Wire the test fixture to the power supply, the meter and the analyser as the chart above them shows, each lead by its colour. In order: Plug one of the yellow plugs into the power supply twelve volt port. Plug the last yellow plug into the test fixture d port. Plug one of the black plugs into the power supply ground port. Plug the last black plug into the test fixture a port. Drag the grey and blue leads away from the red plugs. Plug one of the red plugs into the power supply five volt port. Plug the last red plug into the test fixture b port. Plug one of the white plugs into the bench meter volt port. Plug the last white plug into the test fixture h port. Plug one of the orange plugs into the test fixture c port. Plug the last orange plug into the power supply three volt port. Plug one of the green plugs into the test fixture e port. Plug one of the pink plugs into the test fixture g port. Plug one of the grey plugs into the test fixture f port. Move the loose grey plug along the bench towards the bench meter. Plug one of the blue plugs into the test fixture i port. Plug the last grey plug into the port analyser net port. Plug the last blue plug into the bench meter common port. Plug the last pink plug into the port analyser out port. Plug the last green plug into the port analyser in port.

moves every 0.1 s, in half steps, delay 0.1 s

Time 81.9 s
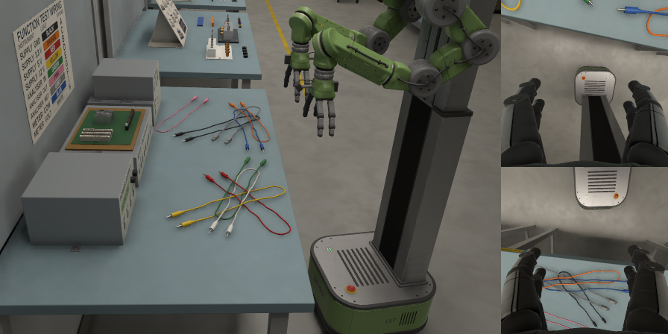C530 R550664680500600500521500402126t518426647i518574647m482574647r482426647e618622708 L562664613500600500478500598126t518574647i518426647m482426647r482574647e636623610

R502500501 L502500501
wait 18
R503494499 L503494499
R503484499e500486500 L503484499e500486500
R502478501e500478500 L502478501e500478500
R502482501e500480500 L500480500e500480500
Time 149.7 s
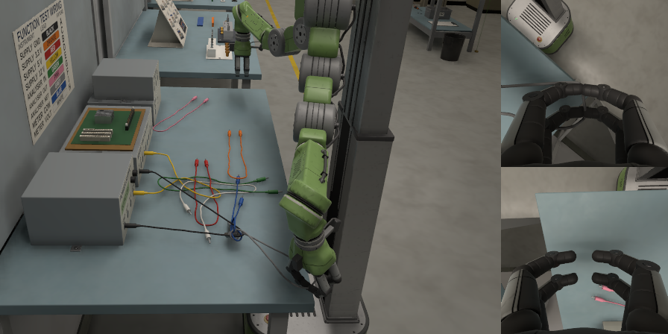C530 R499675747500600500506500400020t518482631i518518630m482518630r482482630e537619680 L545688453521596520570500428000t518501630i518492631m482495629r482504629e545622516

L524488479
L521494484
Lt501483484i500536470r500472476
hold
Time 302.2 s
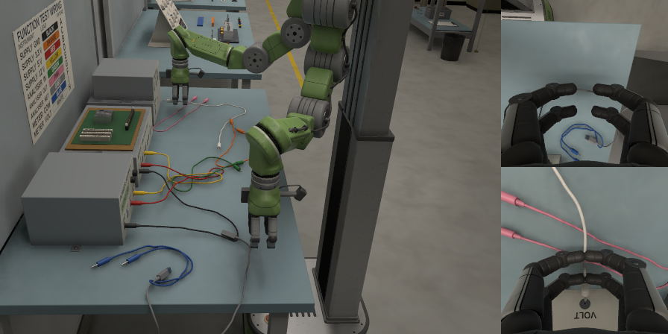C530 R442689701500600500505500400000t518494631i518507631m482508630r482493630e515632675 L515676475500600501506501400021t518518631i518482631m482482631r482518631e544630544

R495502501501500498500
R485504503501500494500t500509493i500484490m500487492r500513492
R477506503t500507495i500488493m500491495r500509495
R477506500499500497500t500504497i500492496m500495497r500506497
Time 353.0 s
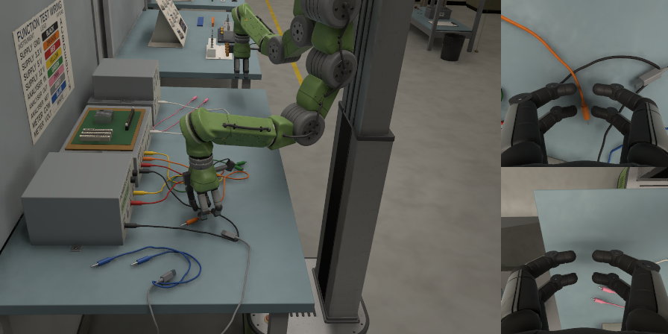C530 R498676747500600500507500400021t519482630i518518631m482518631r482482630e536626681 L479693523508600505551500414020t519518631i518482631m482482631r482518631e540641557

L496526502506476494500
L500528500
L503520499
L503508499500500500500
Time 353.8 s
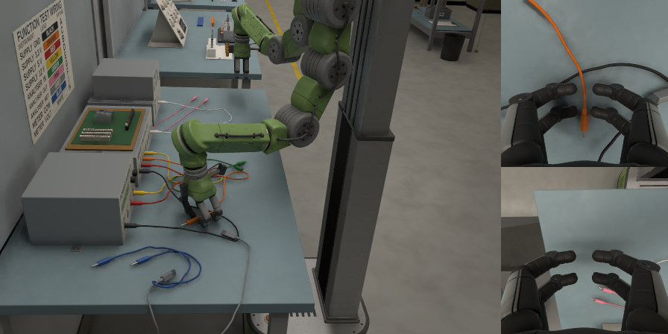C530 R499677747500600500507500400021t519482630i518518631m482518631r482482630e536626681 L478698524511599509563500422019t519517631i518482631m482483629r482517629e538642556

Li500505500
Lt500496500i500505500m500503501
Lt500497500i500505500m500503501r500497501
Lt500497500i500505500m500503501r500497501
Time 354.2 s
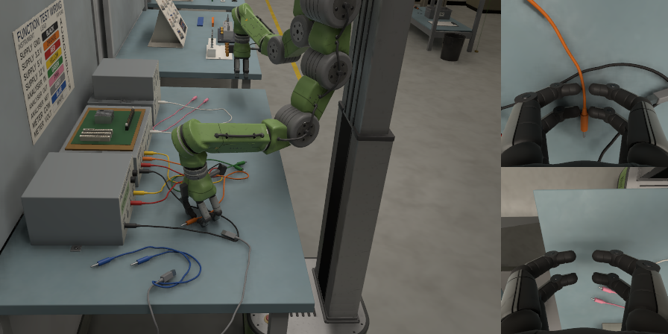C530 R499676747500600500507500400021t519482630i518518631m482518631r482482630e536626681 L478698524511599509563500422008t519512631i518488631m482487629r482513629e538642556

Lt500497500i500505500m500503502r500497502
Lt500496500i500505500m500503502r500497502
Lt500496500i500505500m500504501r500501501
L504506500t500496500i500505500m500499501
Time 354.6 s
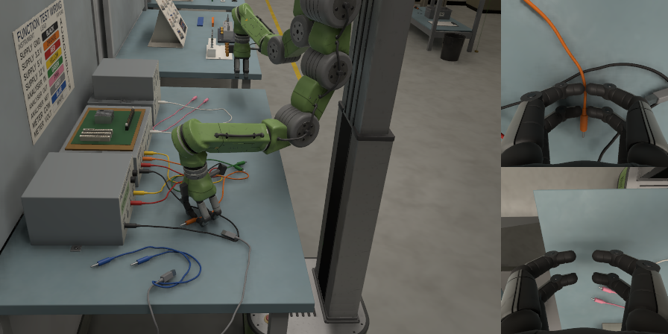C530 R499676747500600500507500400021t519482630i518518631m482518631r482482630e536626681 L478698524510599509563500422000t519508631i518493631m482490630r482511630e538642556

Lt499496499i500506499
Lt499495499i500507499
Lt500495496i500509494m500506498r500494498
Lt500486489i500521483m500518489r500482490
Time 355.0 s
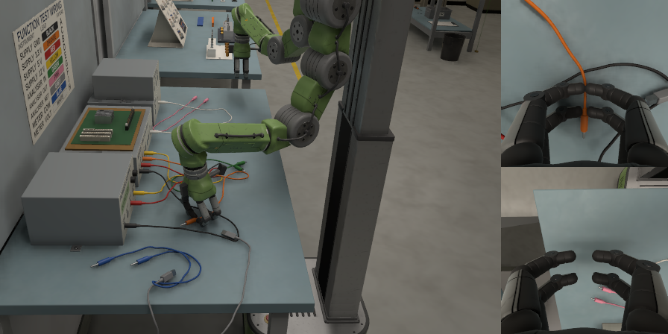C530 R498676747500600500507500400021t519482630i518518631m482518631r482482630e536626681 L478698524511599509563500422000t518508633i518494633m482490629r482511629e538642556

Lt500479481i500530471m500528479r500473480
Lt500478480i500532469m500528477r500472478
hold
L503500499m500527478
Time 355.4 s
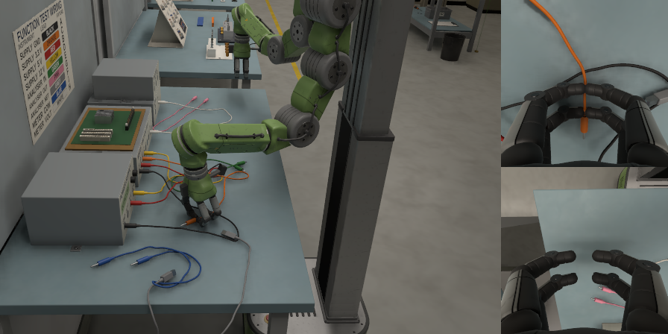C530 R498676747500600500507500400021t519482630i518518631m482518631r482482630e536626681 L478698524511599509563500422000t519506631i518494632m482493628r482508628e538642556

L503498499m500527479
L503496499
L503494499
hold
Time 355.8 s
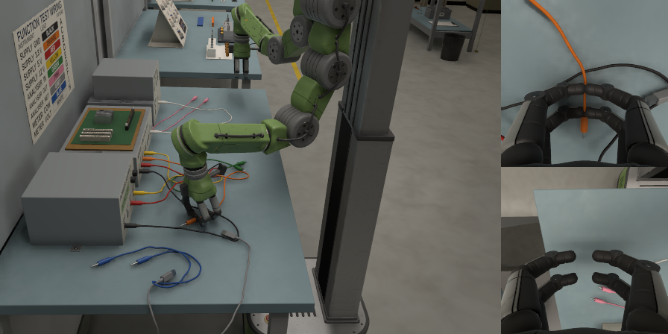C530 R498676747500600500507500400021t519482630i518518631m482518631r482482630e536626681 L479698524511599510563500422000t519506631i518494632m482493628r482508628e538642556

L503494499
L503484499498500503500m500528478
L502472501493500508500m500528477
L502470501487500515500
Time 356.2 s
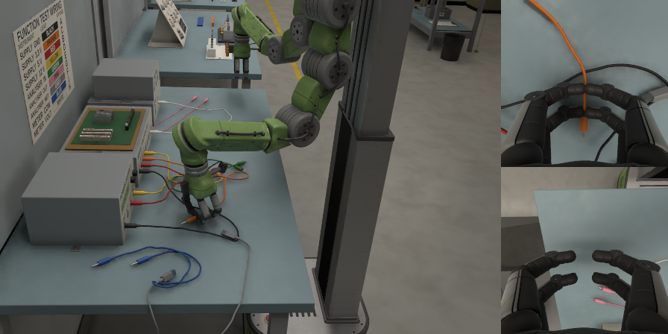C530 R498676747500600500507500400021t519482630i518518631m482518631r482482630e536626681 L479695524509599507563500422000t519506631i518494632m482493629r482508628e540642557

L502472501485500519500
L504484500490500513500
hold
L501500498
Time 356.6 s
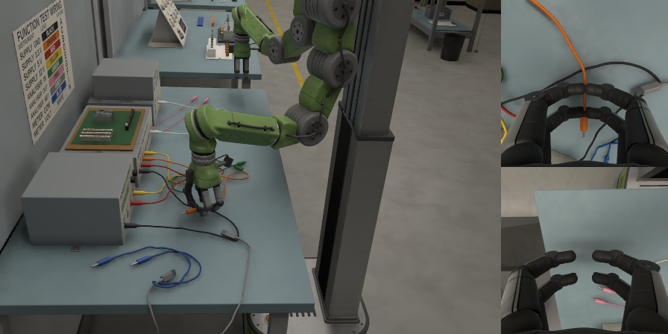C530 R499676747500600500507500400021t519482630i518518631m482518631r482482630e536626681 L479691524500600500563500422000t519506631i518494632m482493629r482508628e545643560

hold
hold
hold
hold
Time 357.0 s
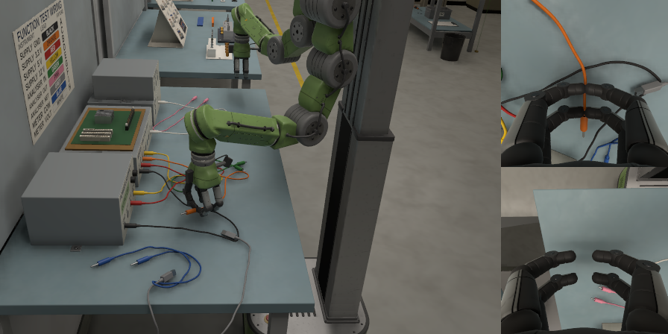C530 R498676747500600500507500400021t519482630i518518631m482518631r482482630e536626681 L478691524500600500563500422000t519506631i518494632m482493629r482508628e545642560

L503500502
hold
hold
hold
L492482493500510500500
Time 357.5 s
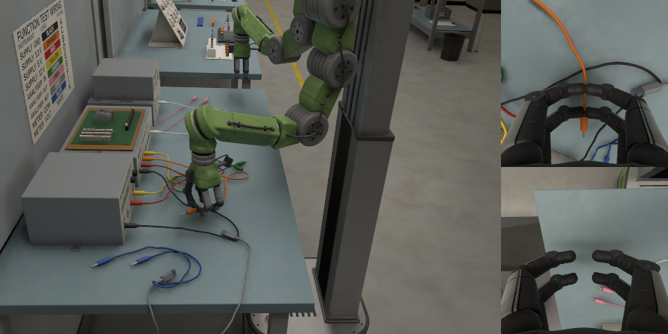C530 R498676747500600500507500400021t519482630i518518631m482518631r482482630e536626681 L479691524500600500563500422000t519506631i518494632m482493629r482508628e545643560

L480468486501522498500
L457470475503546495500
L433484464506568490500
L416496461506572490500
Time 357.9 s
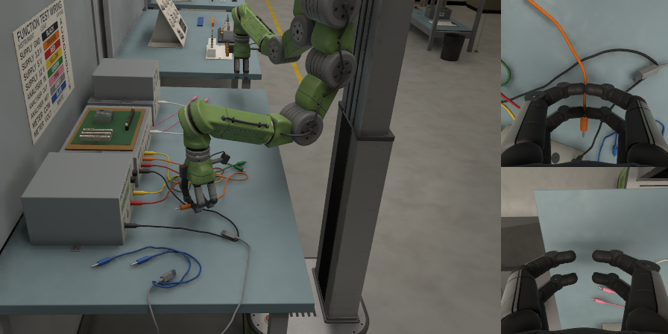C530 R499676747500600500507500400021t519482630i518518631m482518631r482482630e536626681 L472687521503600501543500410000t519506631i518494632m482493629r482508628e534639554

L414504465502562492500
L428512477500538496500
L446514490500516500500
L471510497499504502500
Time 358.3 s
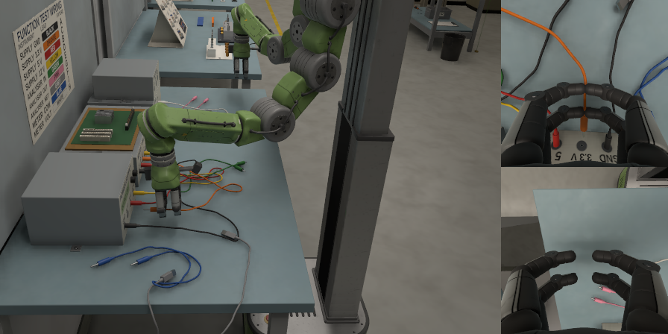C530 R498676747500600500507500400021t519482630i518518631m482518631r482482630e536626681 L456688514510599501508501400000t519506631i518494632m482493629r482508628e518633547

hold
hold
hold
hold
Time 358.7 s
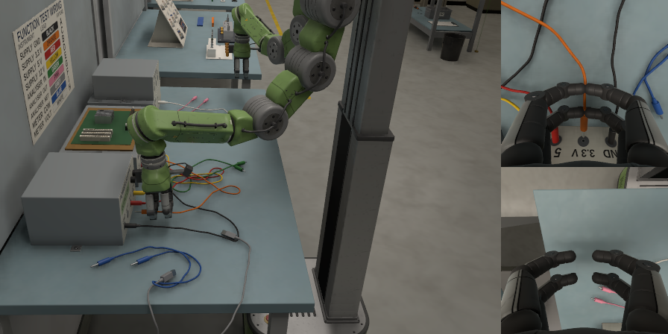C530 R499676747500600500507500400021t519482630i518518631m482518631r482482630e536626681 L453689514509600501507500400000t519506631i518494632m482493629r482508628e517633547

hold
L491502499
L482504499501498498500
L478506499t500478481
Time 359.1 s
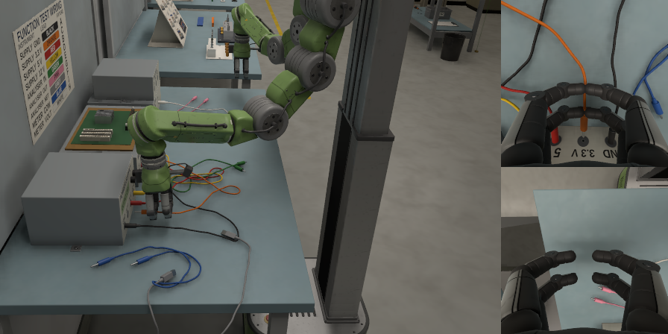C530 R498676747500600500507500400021t519482630i518518631m482518631r482482630e536626681 L452690514509600501507500400000t519506631i518494632m482493629r482508628e515632546

L480506498500500500500
L485502498
L489498499
L496496500
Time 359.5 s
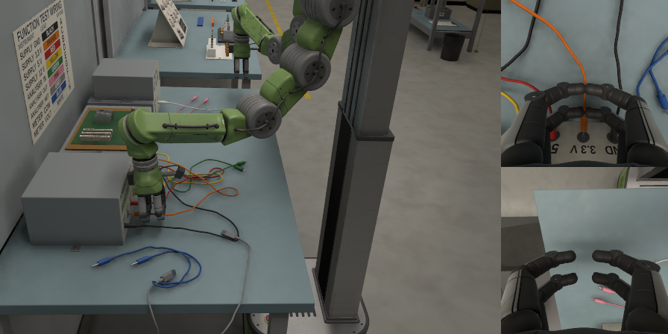C530 R498676747500600500507500400021t519482630i518518631m482518631r482482630e536626681 L448691514510599501507500400000t519506631i518494632m482493629r482508628e512630545

hold
hold
hold
L489498499
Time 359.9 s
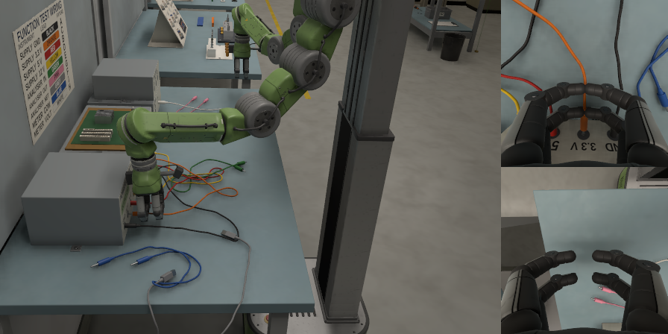C530 R499676747500600500507500400021t519482630i518518631m482518631r482482630e536626681 L448691514510599501507500400000t519506631i518494632m482493629r482508628e511630545

L480498498
L476496498
L476496498
L479494497
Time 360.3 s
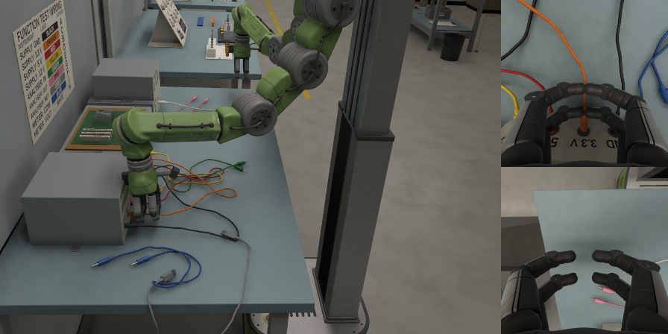C530 R499676747500600500508500400021t519482630i518518631m482518631r482482630e536626681 L445691514510599501508501400000t519506631i518494632m482493629r482508628e508629544

hold
L494496499
L498496499
L498496499
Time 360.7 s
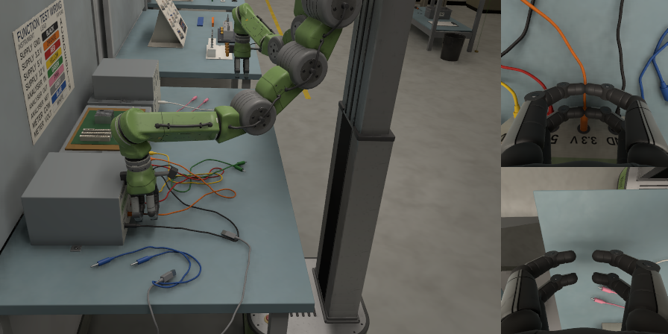C530 R499676747500600500507500400021t519482630i518518631m482518631r482482630e536626681 L444691514510600501508501400000t519506631i518494632m482493629r482508628e508629545

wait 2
L500496500m500527477r500473479
L503494499t500485487i500523479m500520485r500480486
L512480500499500502500t500500495i500504493m500504496r500496497
L529464503500502504500t500510499i500490498m500491501r500508501
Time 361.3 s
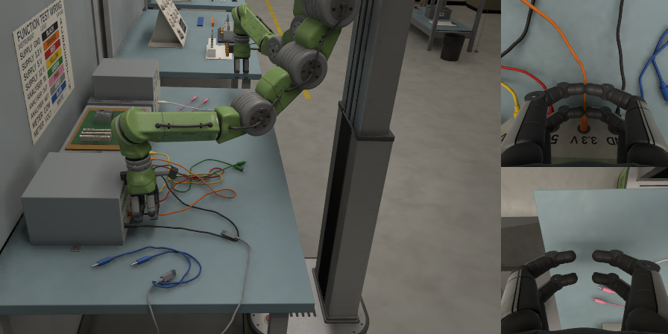C530 R498676747500600500507500400021t519482630i518518631m482518631r482482630e536626681 L445690514510600501507500400000t519507631i518494632m482493629r482508629e509629545

L566458510500506512500t500512500i500487499m500488501r500510501
L600462523499516518500i500486502m500488502r500510502
L602482551501544514500t500504501i500493501m500494501r500505501
L583492577501572505500
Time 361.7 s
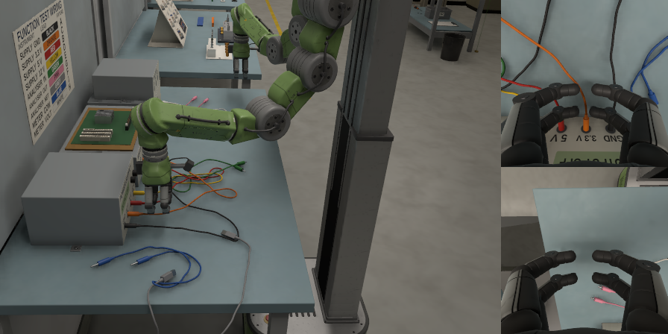C530 R498676747500600500507500400021t519482630i518518631m482518631r482482630e536626681 L458683517501600500499500400020t519518631i518482630m482482630r482518630e528636552

L565502595500588500500
L556504599501592498500
L555504601501594498500
L555502601501596498500
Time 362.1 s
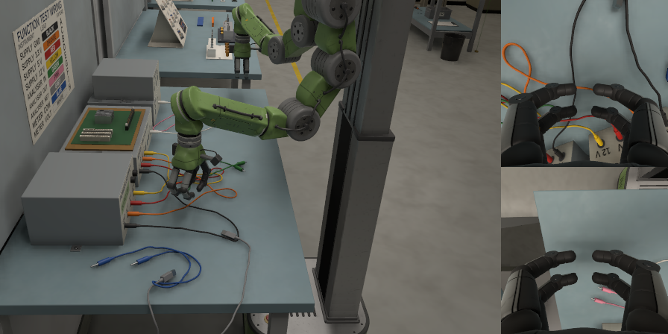C530 R499676747500600500507500400021t519482630i518518631m482518631r482482630e536626681 L470683534499600500448499414021t519518631i518482630m482482630r482518630e541638560

L556500603501596498500
L556500603501594498500
L554500607501594498500
L550502609503594499500
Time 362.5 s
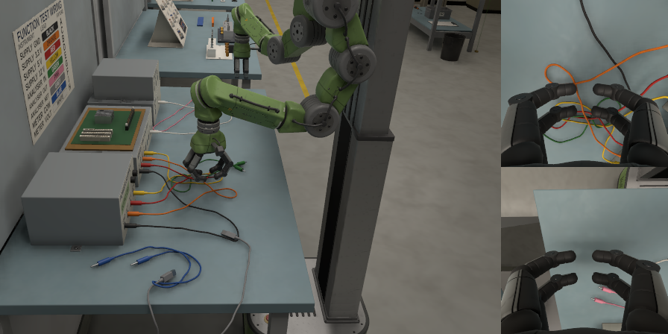C530 R499676747500600500507500400021t519482630i518518631m482518631r482482630e536626681 L482683558500600499403500474021t519518631i518482630m482482630r482518630e559637565

L551502612503594499500
L551504612504592498500
L551512612504590498500
L548524606503584499500
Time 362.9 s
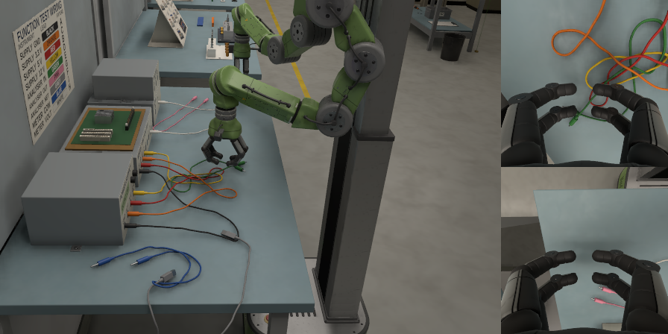C530 R498676747500600500507500400021t519482630i518518631m482518631r482482630e536626681 L492683581500600499408501539021t519518631i518482630m482482630r482518630e565635560

L533536574503558499500
L518542538503530499500
L506530513
hold
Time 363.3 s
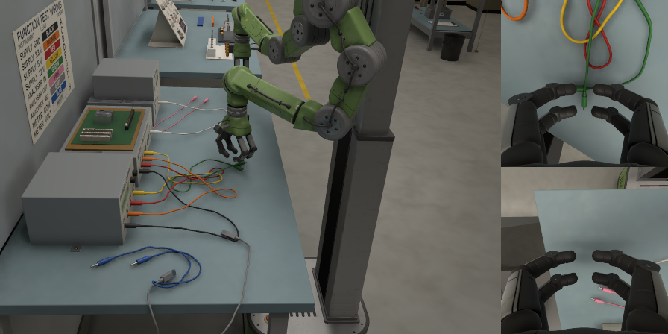C530 R499676747500600500507500400021t519482630i518518631m482518631r482482630e536626681 L498691594501600499428501569021t519518631i518482630m482482630r482518630e564637557

L501500498502500501500
hold
L503502499t500499500
L504514498i500501500m500501500r500499500
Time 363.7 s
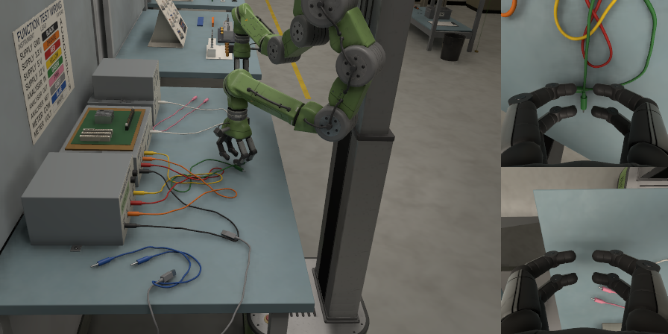C530 R498676747500600500507500400021t519482630i518518631m482518631r482482630e536626681 L498691595500600500428500569021t519518631i518482630m482482630r482518630e565637557

L504528498
L504534498500498500500
L503532499
L501520498500500500500
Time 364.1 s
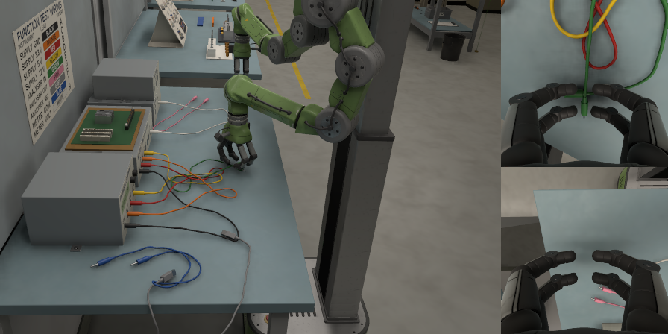C530 R498676747500600500507500400021t519482630i518518631m482518631r482482630e536626681 L499697594501600500427500569019t519517631i518482630m482482630r482517630e565638557

hold
hold
Lt500498500i500502500m500502500r500498500
Lt500496500i500504500m500505500r500495500
Li500504500
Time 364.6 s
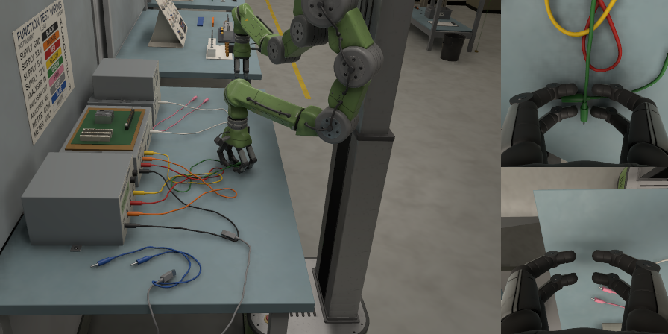C530 R499676747500600500507500400021t519482630i518518631m482518631r482482630e536626681 L498699595501600500428500569016t519515630i518484630m482484630r482515630e565638557

Lt500497500i500504500m500505500r500495500
Lt500497500i500504500m500505500r500495500
Li500504500m500499500r500501500
Lt500497500i500504500m500499500r500501500
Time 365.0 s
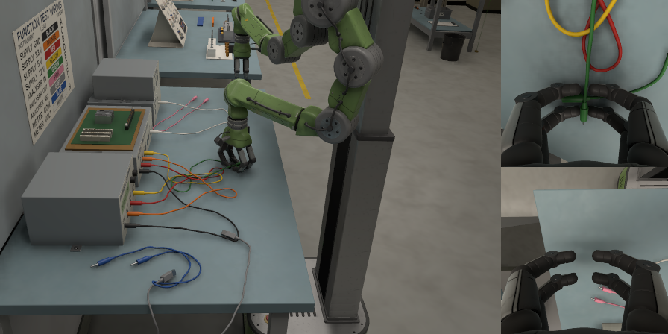C530 R499676747500600500507500400021t519482630i518518631m482518631r482482630e536626681 L498699595501600500428500569006t519511630i518489630m482487631r482513631e565638557

Lt500497501i500504501
Lt500496500i500504500
Lt500496500i500505500
Lt500496500i500505500
Li500505500
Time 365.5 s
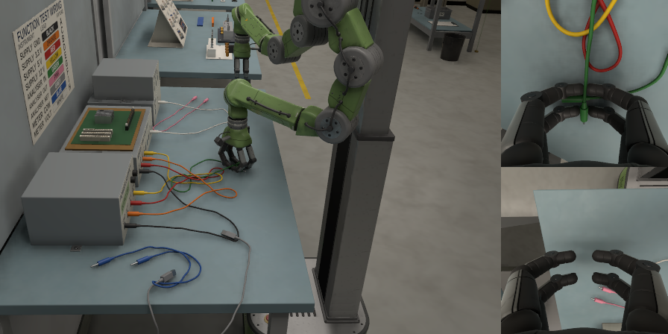C530 R499676747500600500507500400021t519482630i518518631m482518631r482482630e536626681 L498699595501600500428500569000t519507631i518493631m482486631r482513630e565638557

Lt500497497i500506496m500506497r500494497
Lt500489492i500518487m500519489r500482489
Lt500482485i500528476m500528479r500472479
L501500498t500480483i500530473m500529476r500471476
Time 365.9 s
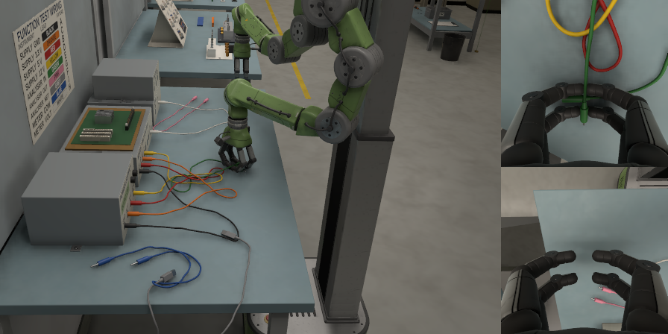C530 R499676747500600500507500400021t519482630i518518631m482518631r482482630e536626681 L499699594501600500428501569000t519507629i518494630m482489629r482511629e565638557

Lt500482486i500527477m500528478r500472478
Li500527476r500473480
hold
hold
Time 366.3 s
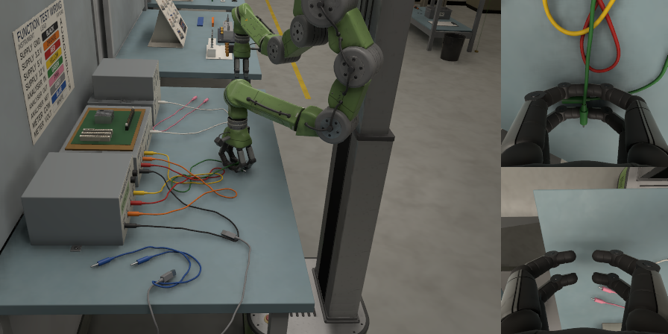C530 R499676747500600500507500400021t519482630i518518631m482518631r482482630e536626681 L498699594501600500428500569000t519505629i518496629m482490628r482510627e565638557

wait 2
L501498498
L503486502
L508476507
L518476517
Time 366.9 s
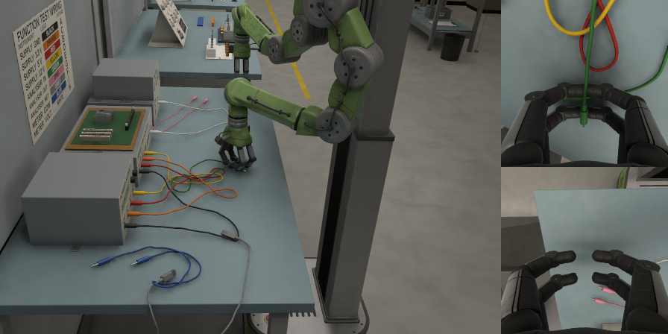C530 R498676747500600500507500400021t519482630i518518631m482518631r482482630e536626681 L499697595501600500428500569000t519505629i518496629m482490628r482510627e565638557

L530484529
L537496535
L536506534
L526518524
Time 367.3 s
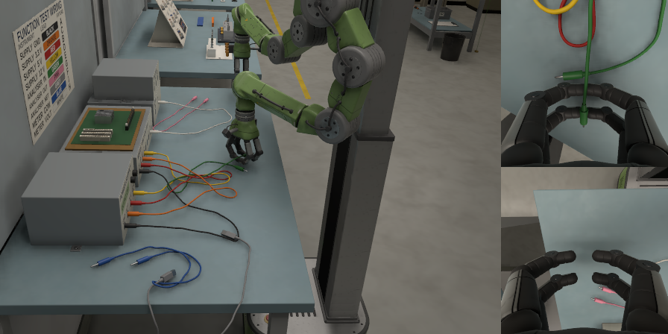C530 R499676747500600500507500400021t519482630i518518631m482518631r482482630e536626681 L505695602500600500428500569000t519505629i518496629m482490628r482510627e565638554

L514524512
L505518503
hold
L501500498
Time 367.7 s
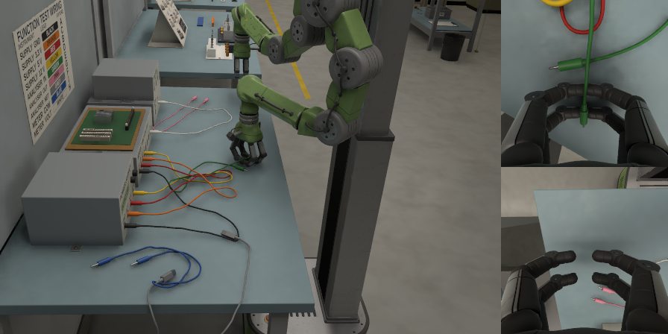C530 R498676747500600500507500400021t519482630i518518631m482518631r482482630e536626681 L507698604501600500428501569000t519505629i518496629m482490628r482510627e565638553

hold
Lm500528480r500473481
Lt499489491i500519485m500521487r500480488
Lt499502498i500502496m500506497r500495498
Lt500512501i500488501m500494501r500507502
Lt500512502i500485502m500492502r500508503
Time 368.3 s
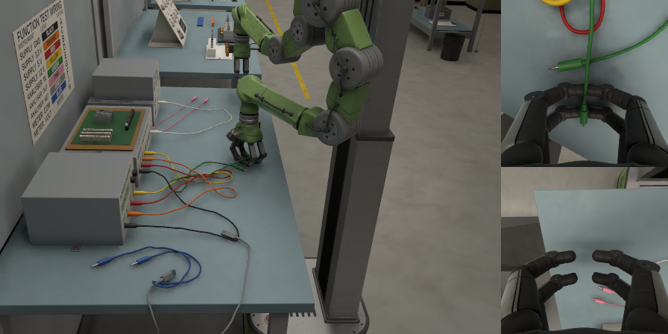C530 R498676747500600500507500400021t519482630i518518631m482518631r482482630e536626681 L507698604501600500428500569000t518507629i518496628m482489629r482511629e565638553

Lt500509502i500484502m500492501r500509502
Li500492501m500495501r500505501
Li500498500m500499500r500501500
L501498498
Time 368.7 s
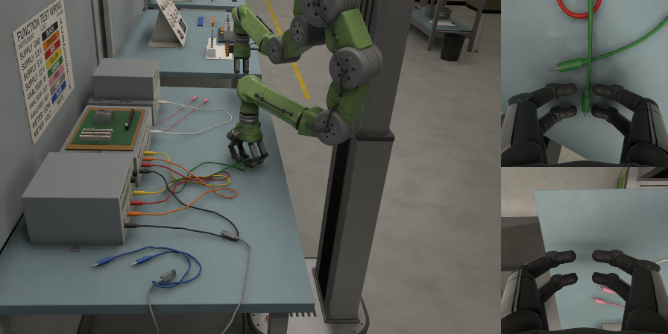C530 R499676747500600500507500400021t519482630i518518631m482518631r482482630e536626681 L507698604501600500428500569022t518518630i518480630m482481630r482519631e565638553

L499484495m500501500
L495470493i500501500
L489464487
L486468480
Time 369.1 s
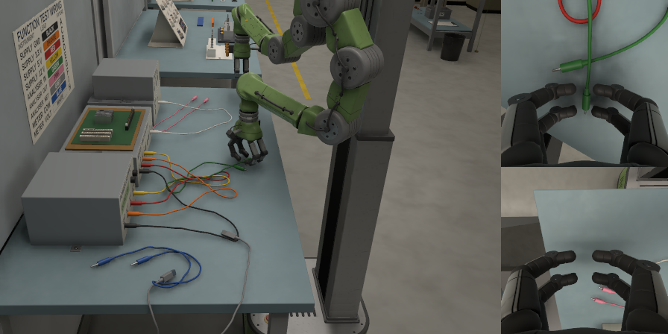C530 R498676747500600500507500400021t519482630i518518631m482518631r482482630e536626681 L506694603500600500428500569021t518518630i518481630m482482630r482518631e565637554

L488480484
hold
hold
hold
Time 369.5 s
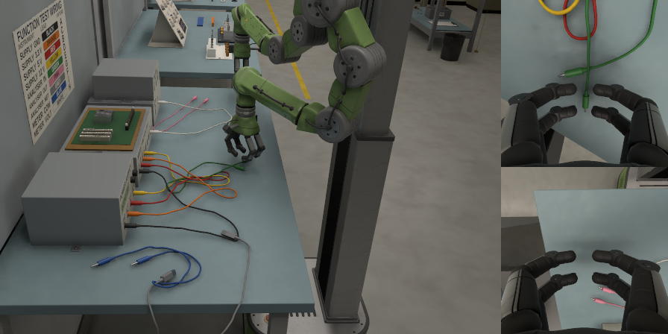C530 R499676747500600500507500400021t519482630i518518631m482518631r482482630e536626681 L504691600501600500428500569021t518518630i518482630m482482630r482518630e565637555

L492508493491502508500
L484516488484502516500
L485524487484502516500
L490528490489502512500
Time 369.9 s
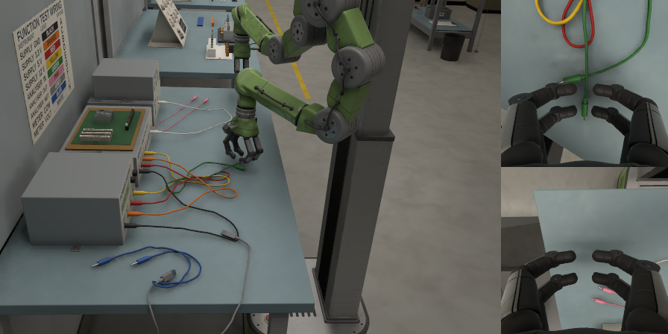C530 R499676747500600500507500400021t519482630i518518631m482518631r482482630e536626681 L501694599493599492428501570021t518518630i518482630m482482630r482518630e564637554

L495520493
L499508497
Li500500501
hold
